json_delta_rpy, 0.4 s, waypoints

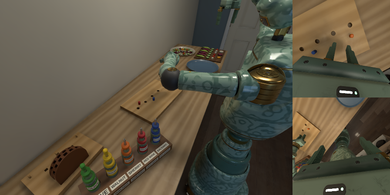R 310 -302 461, 0 0 -100, -56 -83 0, 110. L 530 33 111, 24 -19 -95, -63 -77 0, 32. Base. Camera 131 814 653, 47 -64 -61, -82 -58 -2

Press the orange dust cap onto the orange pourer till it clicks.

{"right": {"position": {"x": 0.1, "y": -0.2, "z": -0.2}, "rotation": {"roll": 0.1, "pitch": 0.0, "yaw": 0.0}}, "left": {"position": {"x": 9.5, "y": -56.9, "z": -24.9}, "rotation": {"roll": -0.1, "pitch": -0.6, "yaw": -4.5}}, "base": {"forward": -0.1, "left": 0.1, "turn_left": 0.0}}
